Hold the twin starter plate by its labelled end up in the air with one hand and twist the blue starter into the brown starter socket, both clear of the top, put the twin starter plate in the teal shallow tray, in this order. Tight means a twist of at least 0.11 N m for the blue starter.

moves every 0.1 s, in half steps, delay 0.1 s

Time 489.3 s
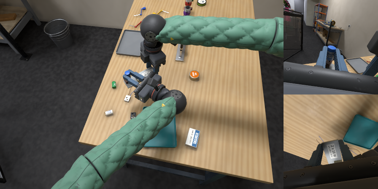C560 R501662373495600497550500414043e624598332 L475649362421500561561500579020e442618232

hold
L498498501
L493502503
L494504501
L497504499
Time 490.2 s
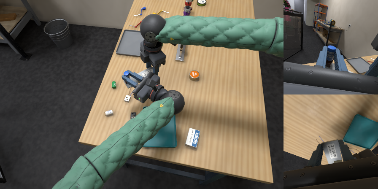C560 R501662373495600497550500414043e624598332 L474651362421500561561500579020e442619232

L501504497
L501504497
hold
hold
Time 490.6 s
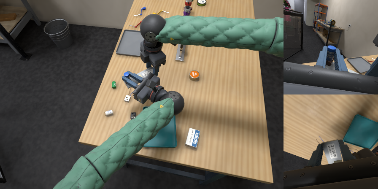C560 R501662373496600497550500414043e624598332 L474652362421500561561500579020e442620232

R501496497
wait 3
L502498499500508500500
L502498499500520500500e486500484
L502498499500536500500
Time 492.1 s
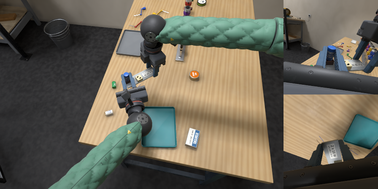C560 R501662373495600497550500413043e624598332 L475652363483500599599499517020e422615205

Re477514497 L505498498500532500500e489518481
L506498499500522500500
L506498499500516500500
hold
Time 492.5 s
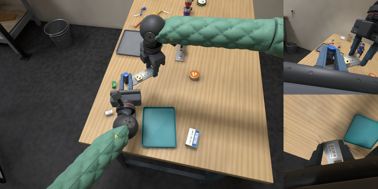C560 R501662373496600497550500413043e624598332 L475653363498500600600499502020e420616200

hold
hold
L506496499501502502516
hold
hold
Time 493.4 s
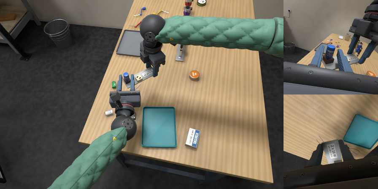C560 R501662373495600497550500414043e624598332 L476653358500500600600500500036e418617196

L501488375e465496413
R505496487500492500500 L501480377e467492412
R509498465500480500500 L501468405
R516508438500462500500 L503468448
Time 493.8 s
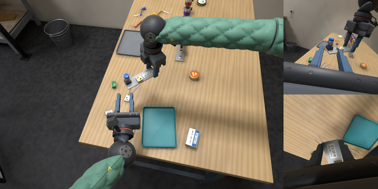C560 R502662370496600497556500417043e626598332 L476649335500500600600500500036e412614177

R526528407500446500500 L504482480
R528552393498434501500
R524574397498432501500 L503496501
R520598412497432499500
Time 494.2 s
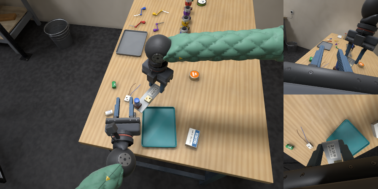C560 R506672350497600496585500448043e633603333 L476647333500500600600500500036e411613175

R515614432499436498500e490562502
R511614456500448500500 L501496497
R508592479498466501500
R505564491498484501500
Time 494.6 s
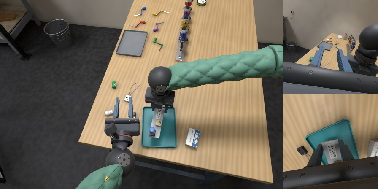C560 R508694340500600495598500483043e633614334 L475648333500500600600500500036e411613174

R505546498
R503530497
R502518499
R502510499
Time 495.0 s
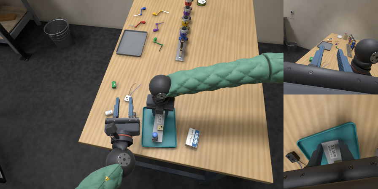C560 R508702340500600495599500485043e632618334 L476647333500500600600500500036e411613174

L503498501
hold
L504496500
L504496498
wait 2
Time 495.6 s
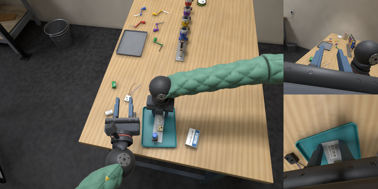C560 R508703340499600495599500485043e632619334 L476648333500500600600500500036e411613175

R504498500 L506496499
hold
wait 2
R502498499500500500510
R502498499500500500506
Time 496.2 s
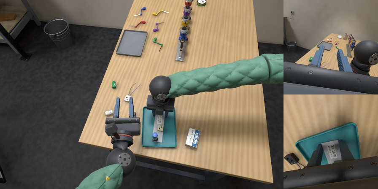C560 R509703340499600495599500485043e633619334 L476648333500500600600500500036e411613175

hold
R504498498
R504492498
R504482498
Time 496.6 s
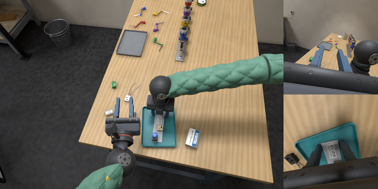C560 R509703340499600495599500485049e633619334 L476648333500500600600500500036e411613175

R502462499500500500515
R502442499
R504426498
R504416498e493466499
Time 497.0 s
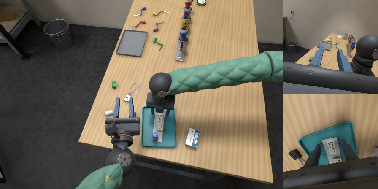C560 R509695340499600495599500485064e634614334 L476648333500500600600500500036e411613175

R504426498e488470499
R502442499e490476498
R502466499e484494498
hold
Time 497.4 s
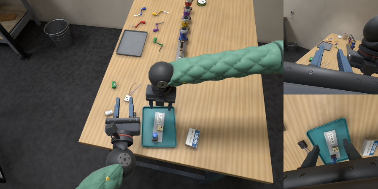C560 R509681340499600495599500485064e635607334 L476647333500500600600500500036e411613175

hold
R504498500
hold
hold
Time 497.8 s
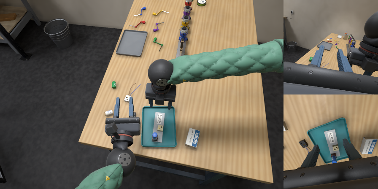C560 R509681340500600495599500485064e635607334 L476648333500500600600500500036e411613175

hold
hold
hold
hold
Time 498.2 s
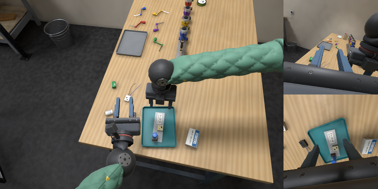C560 R509680340499600495599500485064e635607334 L476647333500500600600500500036e411613175

hold
hold
hold
hold
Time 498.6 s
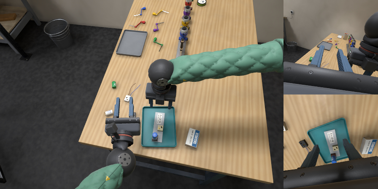C560 R509680340499600495599500485064e635607334 L476648333500500600600500500036e411613175

done
